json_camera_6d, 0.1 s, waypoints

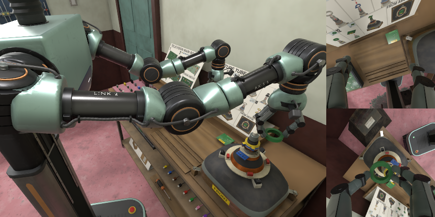R 339 71 573, 4 82 57, -97 -9 20, 45, tips 0 -31 145, 12 32 146, -12 30 146. L 258 -65 953, 4 83 56, 14 55 -82, 126, tips 0 75 145, 12 -74 147, -12 -74 147. Base. Camera 760, -4 -83 -56
{"right": {"position": [0.339, 0.071, 0.573], "rotation": [-0.219, 0.560, -0.799, -0.975, -0.090, 0.204], "gripper": 0.045, "thumb": [0.000, -0.031, 0.145], "index": [0.012, 0.032, 0.146], "middle": [-0.012, 0.030, 0.146]}, "left": {"position": [0.258, -0.065, 0.953], "rotation": [0.990, -0.111, 0.092, 0.138, 0.551, -0.823], "gripper": 0.126, "thumb": [0.000, 0.075, 0.145], "index": [0.012, -0.074, 0.147], "middle": [-0.012, -0.074, 0.147]}, "base": [0.000, 0.000, 0.000]}

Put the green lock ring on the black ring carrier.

{"right": {"position": [0.324, 0.058, 0.613], "rotation": [-0.142, 0.565, -0.813, -0.989, -0.047, 0.140], "gripper": 0.031, "thumb": [0.000, -0.011, 0.140], "index": [0.012, 0.015, 0.142], "middle": [-0.012, 0.015, 0.142]}, "left": {"position": [0.258, -0.066, 0.954], "rotation": [0.990, -0.112, 0.091, 0.138, 0.550, -0.824], "gripper": 0.126, "thumb": [0.000, 0.075, 0.145], "index": [0.012, -0.074, 0.147], "middle": [-0.012, -0.074, 0.147]}, "base": [0.000, 0.000, -0.001]}
